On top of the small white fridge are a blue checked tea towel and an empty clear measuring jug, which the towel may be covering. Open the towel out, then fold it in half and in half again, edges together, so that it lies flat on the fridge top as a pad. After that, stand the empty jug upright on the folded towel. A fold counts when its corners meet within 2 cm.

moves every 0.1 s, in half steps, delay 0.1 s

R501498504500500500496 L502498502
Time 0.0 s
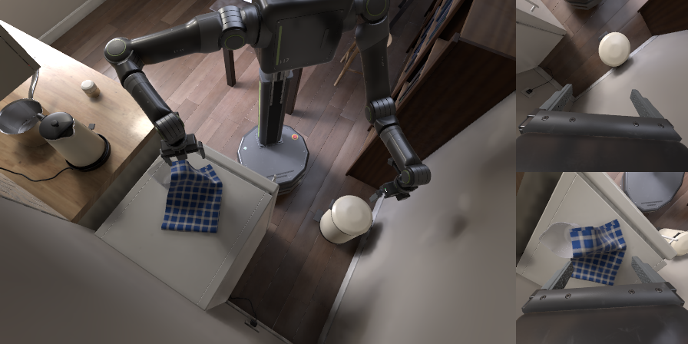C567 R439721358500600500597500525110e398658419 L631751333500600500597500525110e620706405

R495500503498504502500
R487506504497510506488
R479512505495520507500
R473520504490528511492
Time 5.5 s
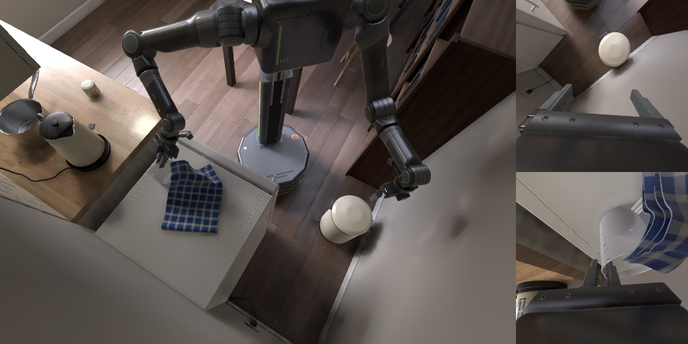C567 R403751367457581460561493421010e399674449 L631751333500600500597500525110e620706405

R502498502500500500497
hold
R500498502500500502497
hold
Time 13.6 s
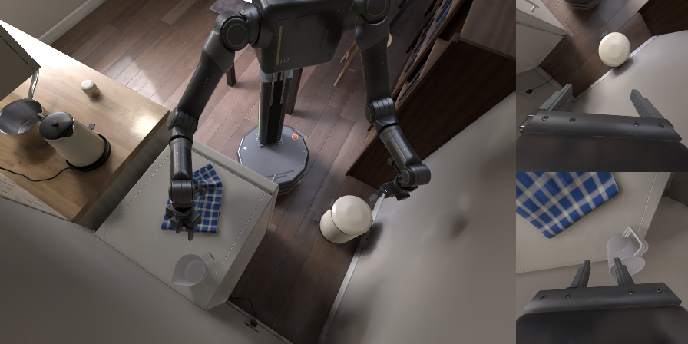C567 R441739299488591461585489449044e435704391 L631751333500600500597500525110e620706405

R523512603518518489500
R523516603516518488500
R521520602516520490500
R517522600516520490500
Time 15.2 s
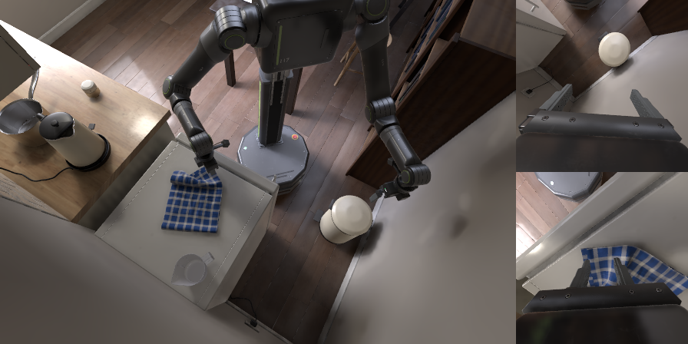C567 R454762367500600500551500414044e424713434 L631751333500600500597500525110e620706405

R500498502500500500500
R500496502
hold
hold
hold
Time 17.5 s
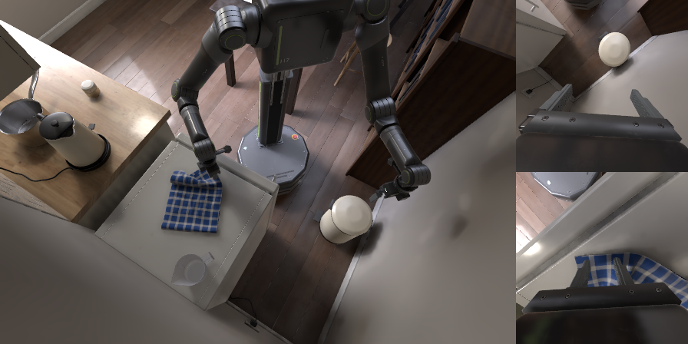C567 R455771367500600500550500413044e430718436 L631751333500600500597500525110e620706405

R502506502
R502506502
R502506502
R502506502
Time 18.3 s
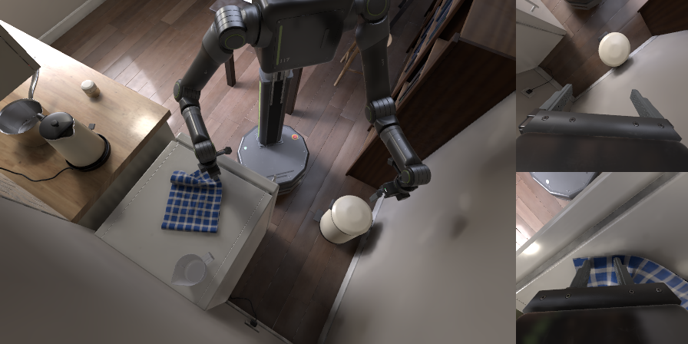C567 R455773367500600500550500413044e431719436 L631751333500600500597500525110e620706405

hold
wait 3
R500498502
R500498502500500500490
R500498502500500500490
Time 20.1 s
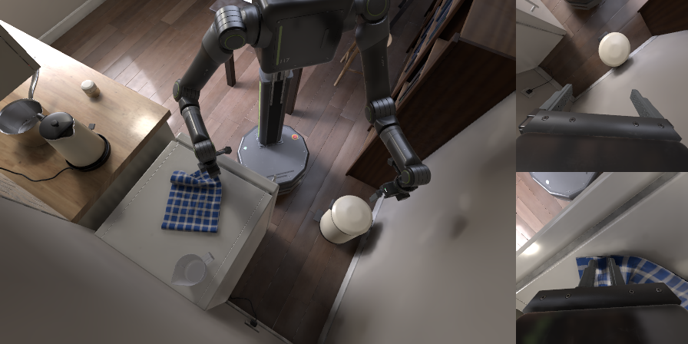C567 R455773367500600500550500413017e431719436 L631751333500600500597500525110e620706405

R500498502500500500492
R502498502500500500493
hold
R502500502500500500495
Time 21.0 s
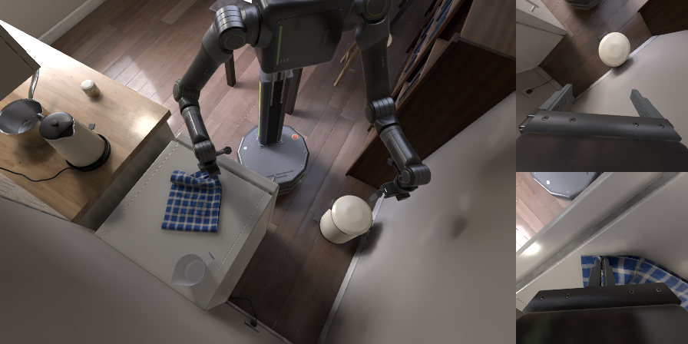C567 R455772367500600500550500413003e430719436 L631751333500600500597500525110e620706405

R500462502
R500458502
R500464502
R500472502
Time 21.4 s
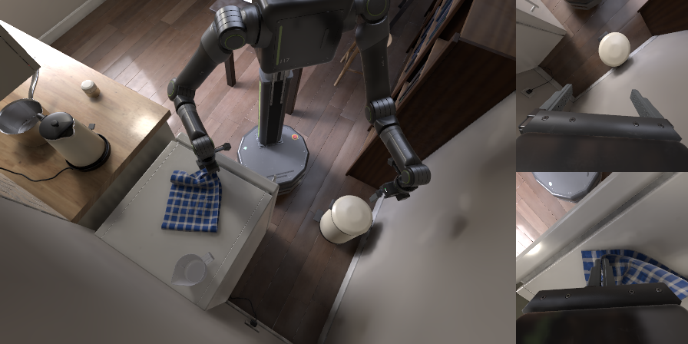C567 R455764367500600500550500413003e426715434 L631751333500600500597500525110e620706405

R502484502
R501494504
hold
hold
hold
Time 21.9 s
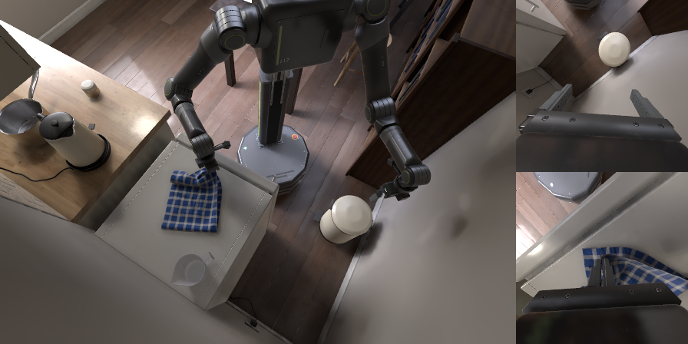C567 R455762367500600500550500413003e425714433 L631751333500600500597500525110e620706405

R501478492500500498500 L494496499495496505500
R503454482501498494500 L487492494490490511493
R504430472501498492500 L478488488487486518500
R505414464502498488500 L470484487486482524488
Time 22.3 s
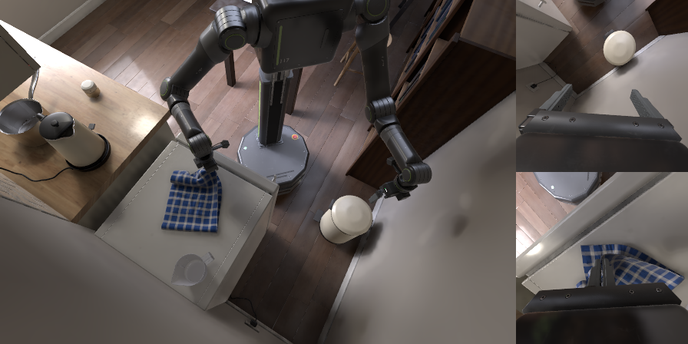C567 R455753363504600501551499414003e420708427 L628749331492600494595509531110e621707406

R506404462502496486500 L467484491488480528500
R506402462502498486500 L466484495489480531490
R508400463502500486500 L466484499491480531500
R511400465500500484500 L463484502495482532495
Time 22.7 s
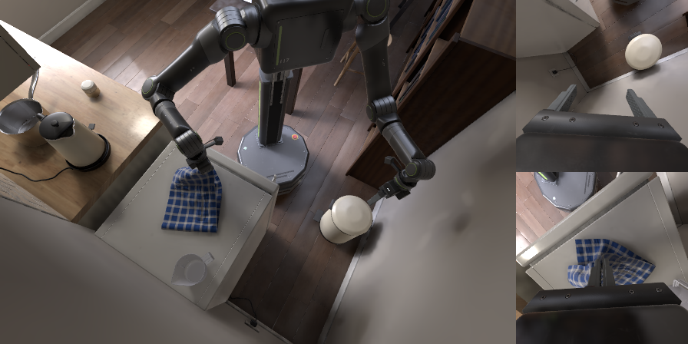C567 R457732354514599503552495414003e411691414 L620746329472595483584532543093e623709410

R515400470501502480500 L465484507499482532500
R517398470501506478500 L464486511501482533496
R520398473500506476500 L466486513503484533500
R522398473498508473500 L467486515505486533495
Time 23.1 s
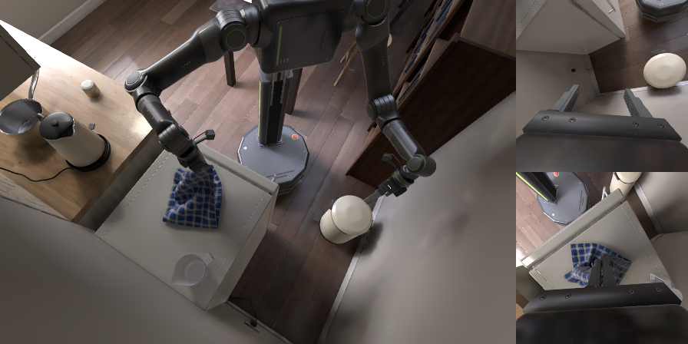C567 R460709346530595503547488413003e406674406 L612743330453585479567551554084e625711413

R524396475498510473500 L467486519507486533500
R524396475498510473500 L468486521509486534495
R524396475498510473500 L472486522511488532500
R524396475500510474500 L474488524513490532496
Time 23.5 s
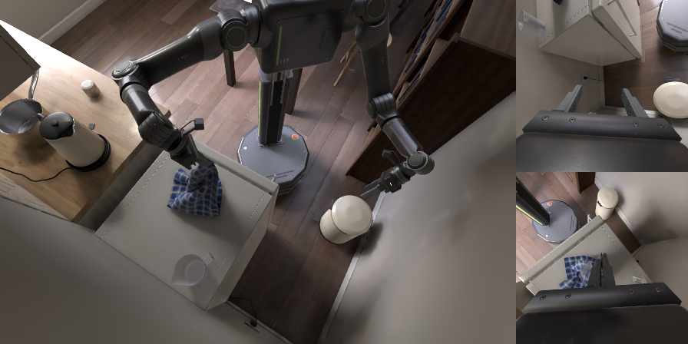C567 R465686340549587499537479410003e405661402 L605740334435573478547561564074e627714417

R524396475500508474500 L474488524513490532500
R526396476498508473500 L476488527515490531495
R531396481496504473500 L479486529517492531500
R537396485496500475500 L481484529517492531495
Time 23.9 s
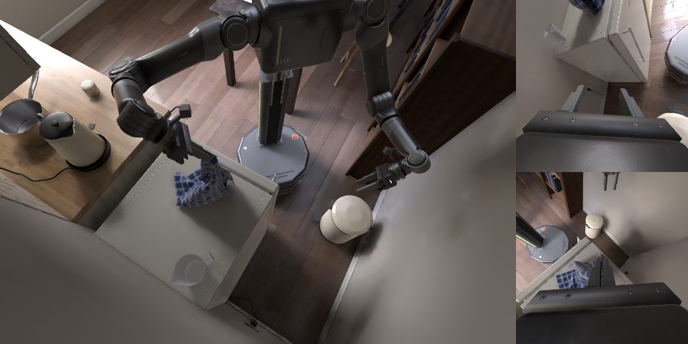C567 R471663334565576496528471408003e408657395 L599738340421558481526562574065e628717422

R542396490496498475500 L483486530517492531500
R550398493493494477500 L486486528517494531496
R555402498490488476500 L488488528519494531500
R558404503489486478500 L489486529521494532495
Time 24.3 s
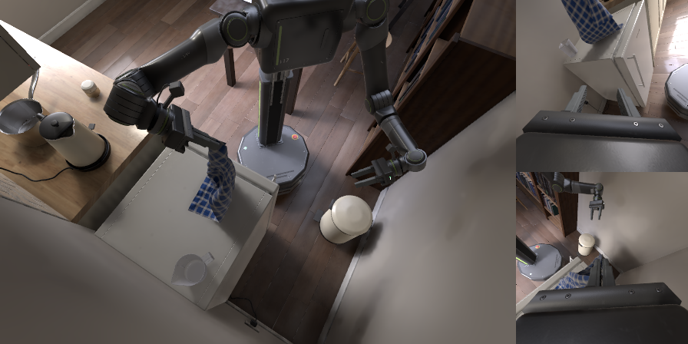C567 R481641332578563497527462411003e415655383 L595735345410540483508554584056e628719426

R560404505489484478500 L491486531522496530500
R560404507489482478500 L495486532520498529495
R562406507487482478500 L497486530520498529500
R563408510487482478500 L500486528522498530496
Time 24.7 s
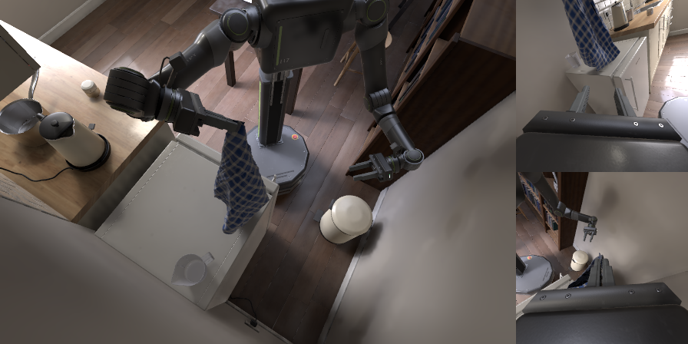C567 R492622332586551502530452418003e425653373 L594733351404523485496542591046e628721430

R567412512489482480500 L502486529522498530500
R571416515489482480500 L503486531522498530495
R572426517487484480500 L506486529522500530500
R572436519489486482500 L508488530522500530495
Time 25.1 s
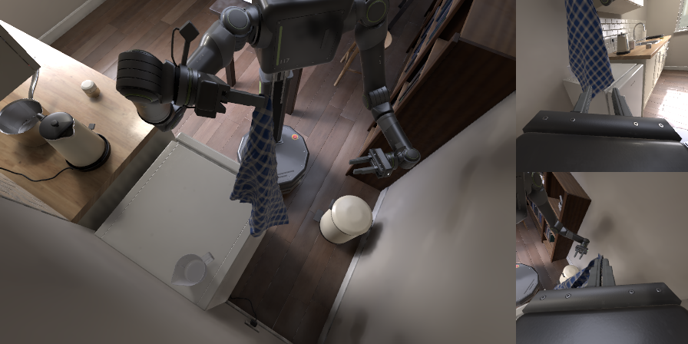C567 R509602335592536512533439428003e443646359 L594729357401501486486521597037e628724436

R573446523489486482500 L510488528522500530500
R577452526489486482500 L510490526520500527500
R577456526490486484500 L511490522515500523500
R573458525490486486500 L509494518511500518500
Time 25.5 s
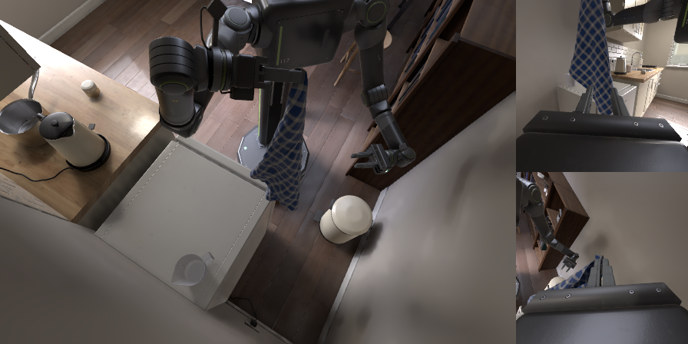C567 R525591339595526520533430437003e458643353 L596727362403483484484504599032e628726441

R559466521492490489500
R540476516495494491500 L499496504502500502497
R517488509
R501496504 L497498504
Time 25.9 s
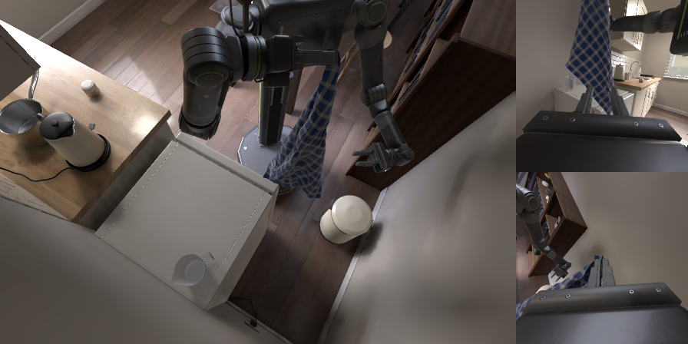C567 R535586342595521524531425441003e466642350 L597727363404479484483500599032e628726442

R495498503498500500500
hold
hold
hold
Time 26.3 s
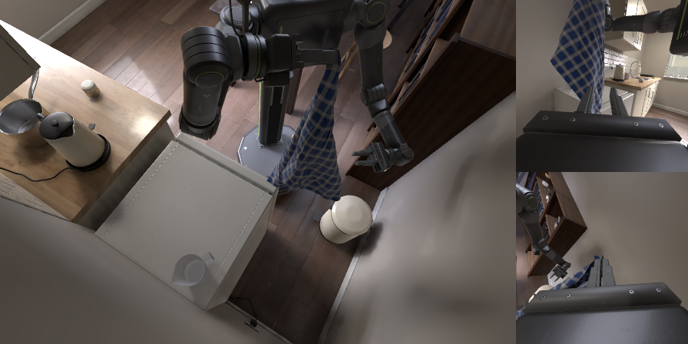C567 R535586342595521524531425442003e466641350 L597727363403479484483500599029e628726442

hold
hold
R497500506 L499496504
hold
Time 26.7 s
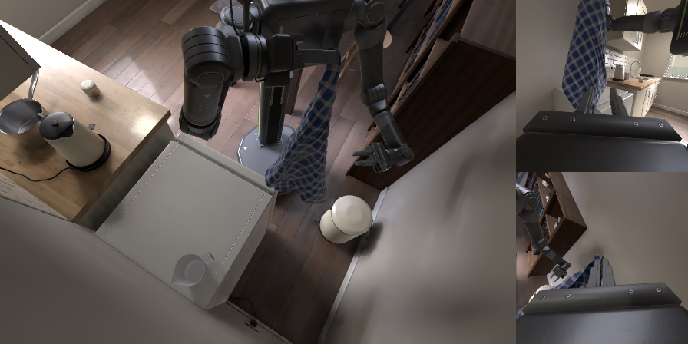C567 R535586342595521524532425442003e466642350 L597727363403479484484500599029e628726442

hold
hold
hold
hold
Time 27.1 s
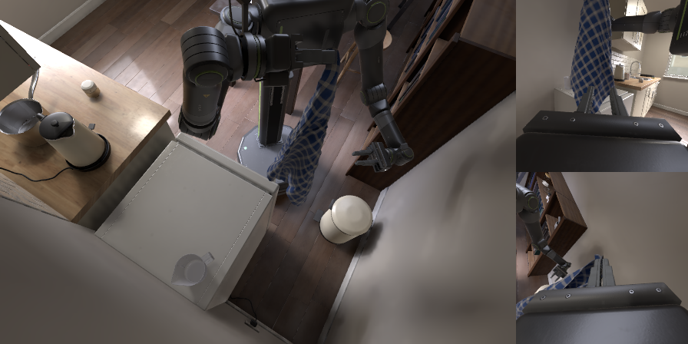C567 R535586343595521524531425442003e466642350 L597727364403479484483500599029e628726442

hold
hold
hold
hold
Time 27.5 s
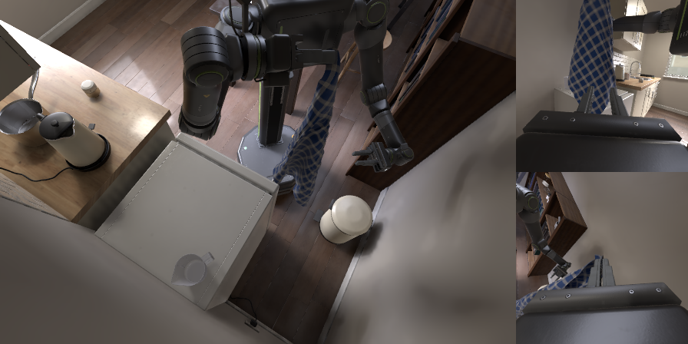C567 R535586343595521524531425442003e466642350 L597727364403479484483500599029e628726442

hold
hold
hold
hold
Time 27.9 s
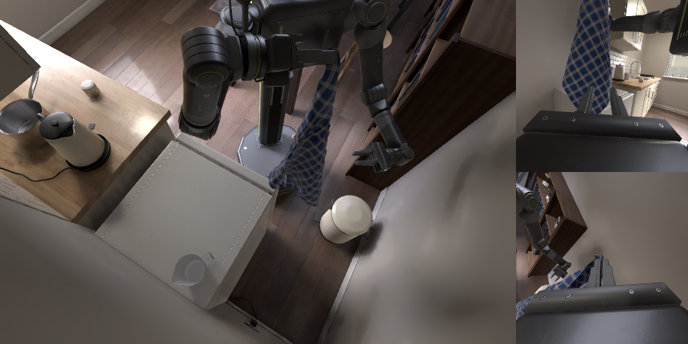C567 R535586343595521524532425442003e466642350 L597727364403479484483500599029e628726442

hold
hold
hold
hold
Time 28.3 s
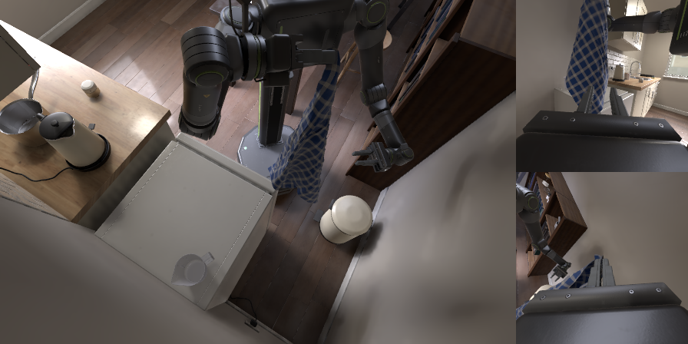C567 R535586343595521524532425442003e466642350 L597727364403479484483500599029e628726442

hold
hold
hold
hold
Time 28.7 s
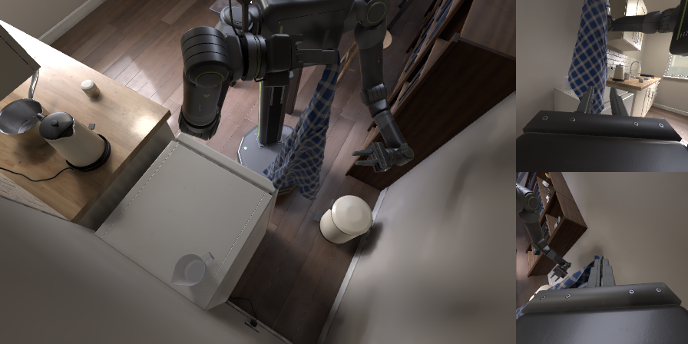C567 R535586343595521524532425442003e466642350 L597727364403479484483500599029e628726442

hold
hold
hold
hold
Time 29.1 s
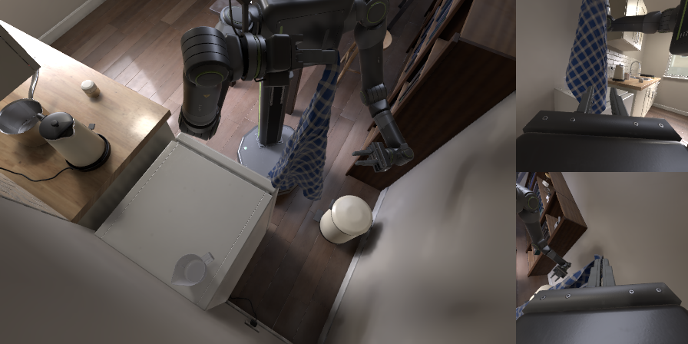C567 R535586343595521524532425442003e466642350 L597727364403479484483500599029e628726442

hold
hold
hold
hold
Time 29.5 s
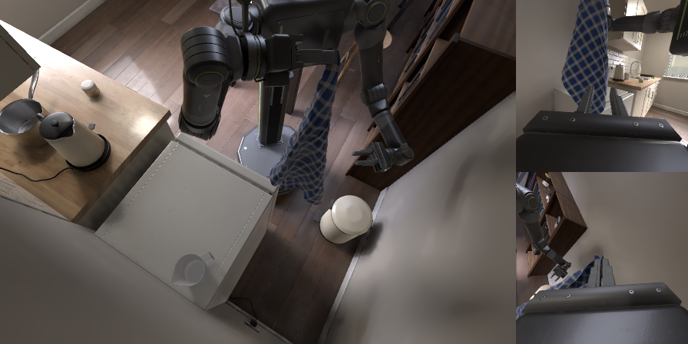C567 R535586343595521524532425442003e466642350 L597727364403479484483500599029e628726442

hold
hold
hold
hold
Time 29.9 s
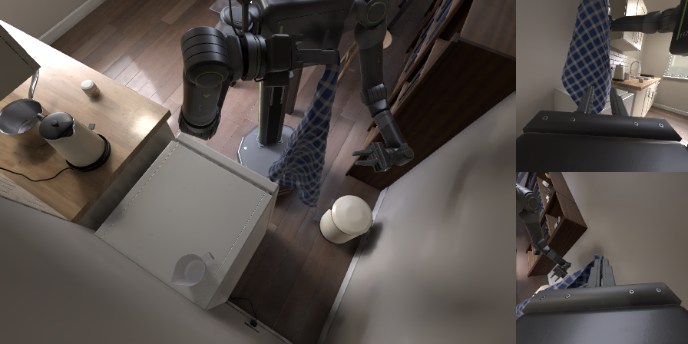C567 R535586343595521524532425442003e466642350 L597727364403479484483500599029e628726442

hold
hold
hold
hold
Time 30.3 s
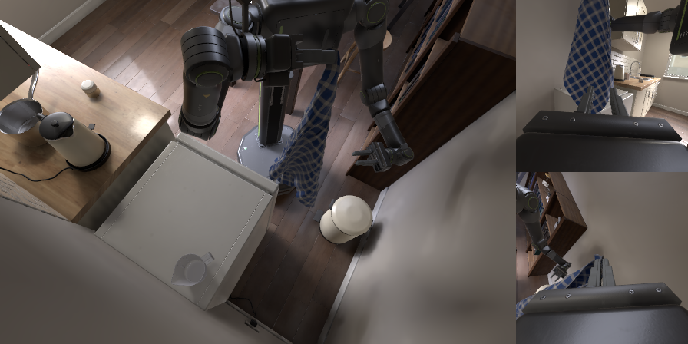C567 R535586343595521524532425442003e466642350 L597727364403479484483500599029e628726442

hold
hold
hold
hold
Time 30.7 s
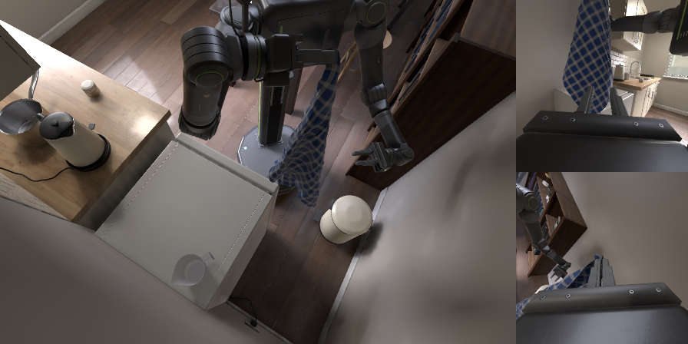C567 R535586343595521524532425442003e466642350 L597727364403479484483500599029e628726442

hold
hold
hold
hold
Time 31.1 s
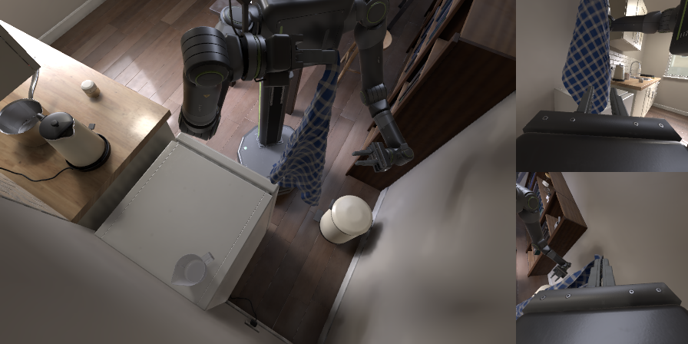C567 R535586343595521524532425442003e466642350 L597727364403479484483500599029e628726442

hold
hold
hold
hold
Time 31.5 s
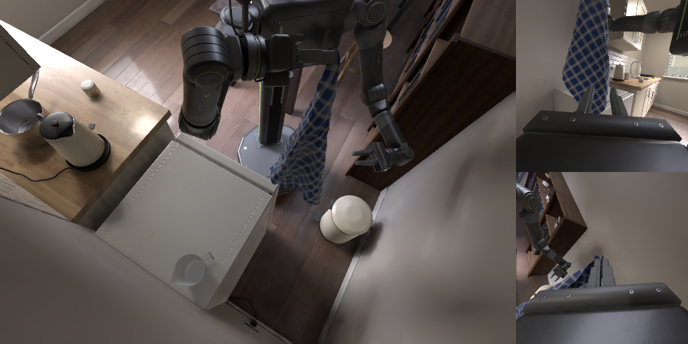C567 R535586343595521524532425442003e466642350 L597727364403479484483500599029e628726442

hold
hold
hold
hold
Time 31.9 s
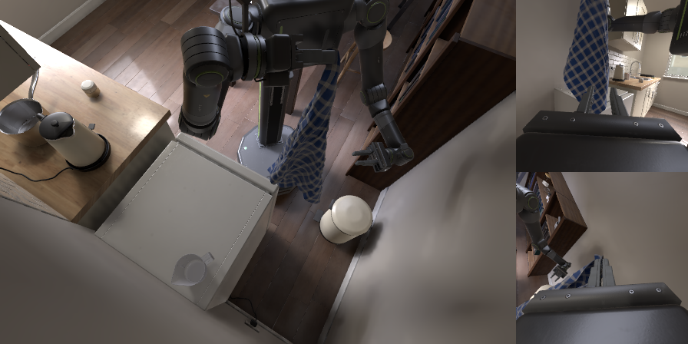C567 R535586343595521524532425442003e466642350 L597727364403479484483500599029e628726442

hold
hold
hold
hold
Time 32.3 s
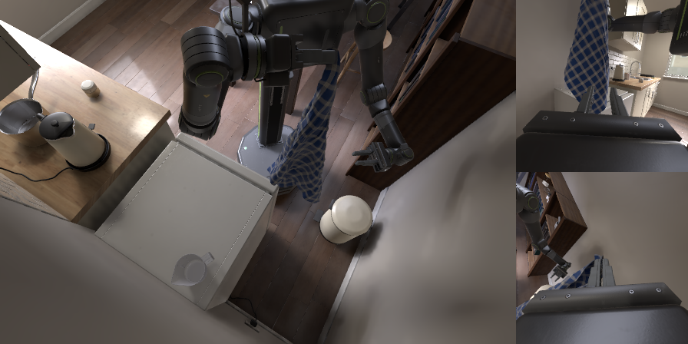C567 R535586343595521524532425442003e466642350 L597727364403479484483500599029e628726442

hold
hold
hold
hold
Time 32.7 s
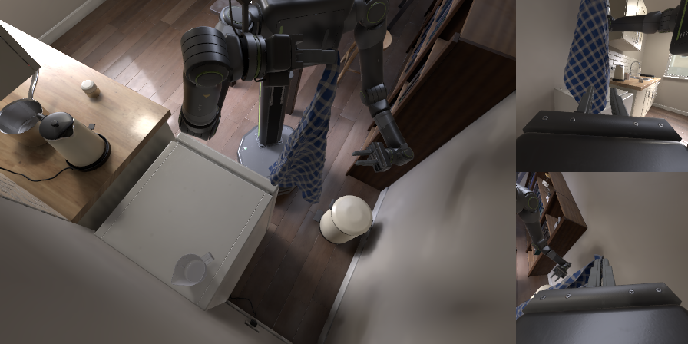C567 R535586343595521524532425442003e466642350 L597727364403479484483500599029e628726442

hold
hold
hold
hold
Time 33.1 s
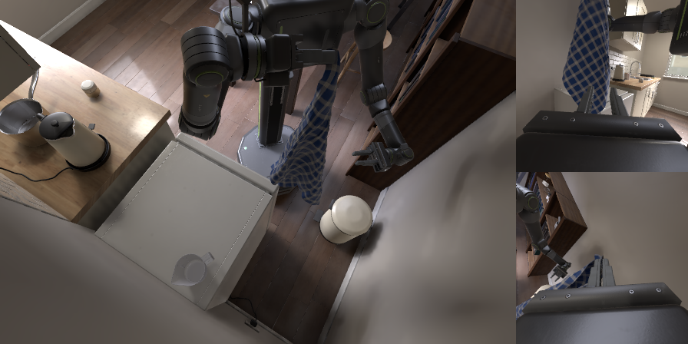C567 R535586343595521524532425442003e466642350 L597727364403479484483500599029e628726442

hold
hold
hold
hold
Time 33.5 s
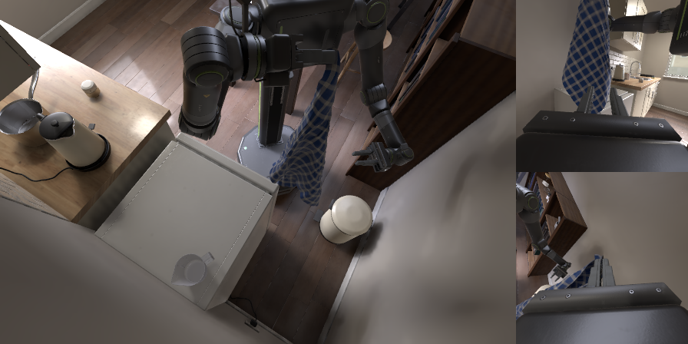C567 R535586343595521524532425442003e466642350 L597727364403479484483500599029e628726442

hold
hold
hold
hold
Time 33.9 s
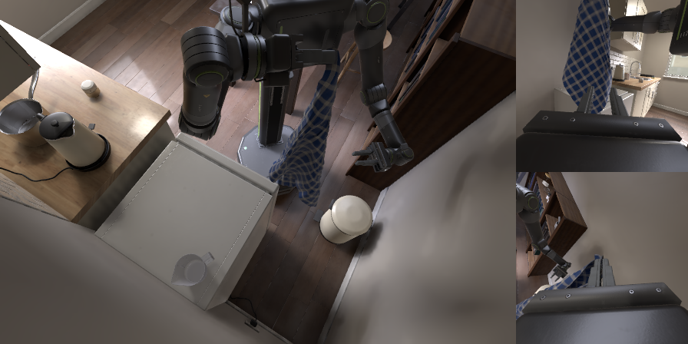C567 R535586343595521524532425442003e466642350 L597727364403479484483500599029e628726442

hold
hold
hold
hold
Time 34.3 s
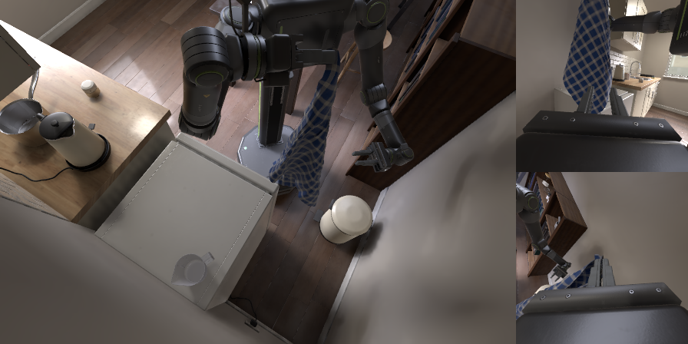C567 R535586343595521524532425442003e466642350 L597727364403479484483500599029e628726442

hold
hold
hold
hold
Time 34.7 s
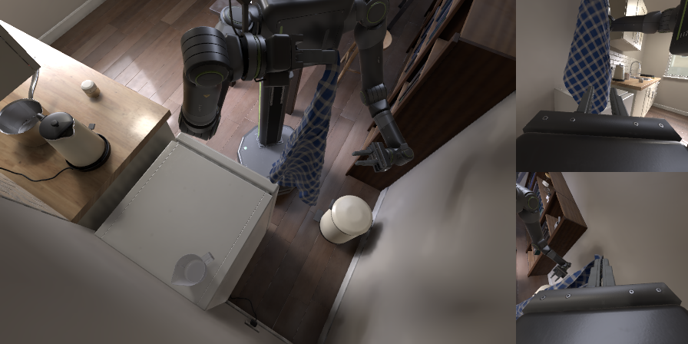C567 R535586343595521524532425442003e466642350 L597727364403479484483500599029e628726442

hold
hold
hold
hold
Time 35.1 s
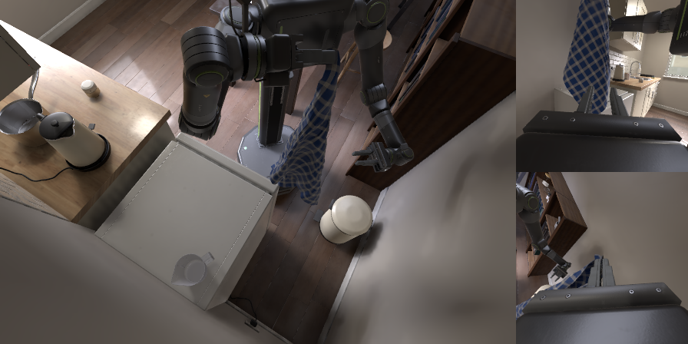C567 R535586343595521524532425442003e466642350 L597727364403479484483500599029e628726442

hold
hold
hold
hold
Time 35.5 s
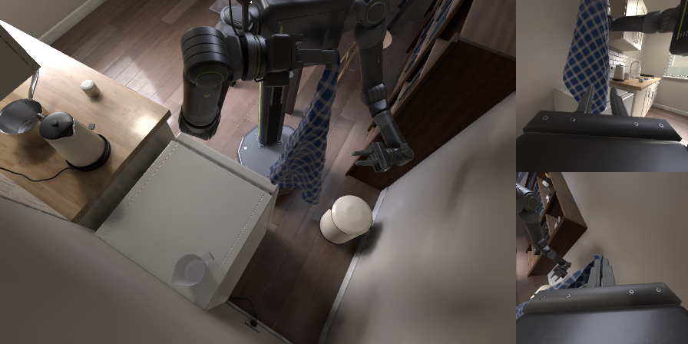C567 R535586343595521524532425442003e466642350 L597727364403479484483500599029e628726442

hold
hold
hold
R499498504486496496500
R499498504473492494500
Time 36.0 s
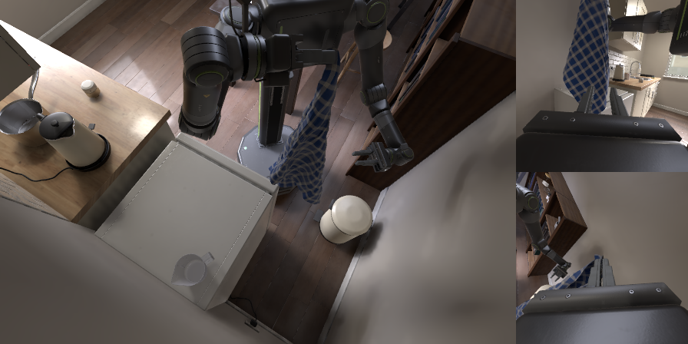C567 R535586343595521524531424443003e466642350 L597727364403479484483500599029e628726442

R501498504469490493500
R501498504467490493500
R499498504467492493500
R499498504467492491500
